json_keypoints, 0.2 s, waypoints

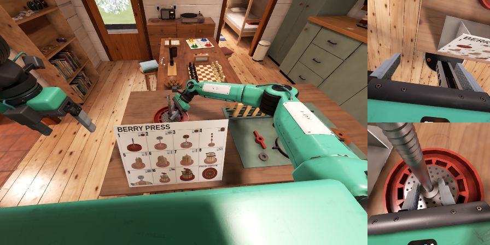R 619 34 67, -28 66 -70, 92 40 1, 37. L 349 299 337, 0 -1 -100, 1 -100 0, 110. Base. Camera 130 -4 617, 61 -5 -79, -8 -100 0
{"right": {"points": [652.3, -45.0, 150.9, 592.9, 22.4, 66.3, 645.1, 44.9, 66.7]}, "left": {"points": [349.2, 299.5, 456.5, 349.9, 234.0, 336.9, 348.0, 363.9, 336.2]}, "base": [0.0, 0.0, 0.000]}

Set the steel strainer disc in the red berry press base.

{"right": {"points": [651.1, -45.1, 148.8, 609.3, 29.2, 63.8, 627.7, 37.0, 64.0]}, "left": {"points": [349.8, 299.0, 456.0, 349.7, 234.1, 336.0, 349.7, 364.1, 336.1]}, "base": [0.0, 0.3, 0.000]}
